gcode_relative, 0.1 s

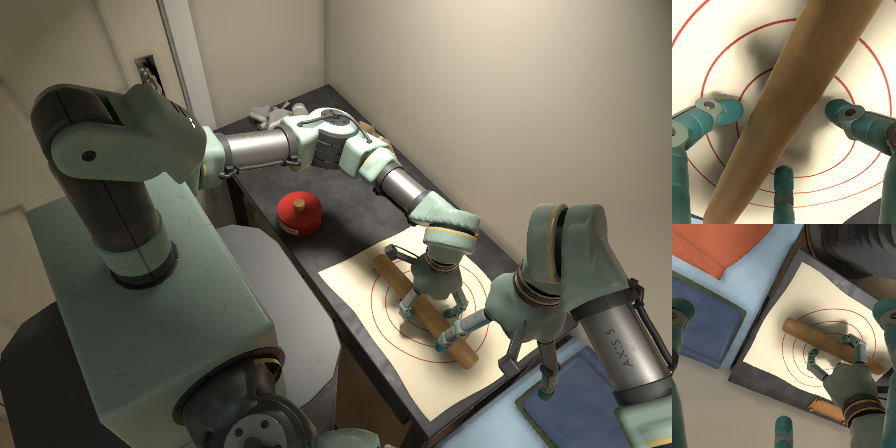R 387 -235 1091, 0 0 -100, 0 100 0, 142, tips 0 -82 147, 71 41 147, -71 41 147. L 448 -59 866, 0 0 -100, 51 86 0, 73, tips 0 45 146, 39 -22 147, -38 -22 147. Base. Camera 32 -342 1732, 34 50 -80, 84 -55 2

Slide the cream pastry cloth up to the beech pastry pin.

T2 G91 G1 X0.0 Y0.0 Z0.0 A0.0 B0.0 C0.0 S77.9
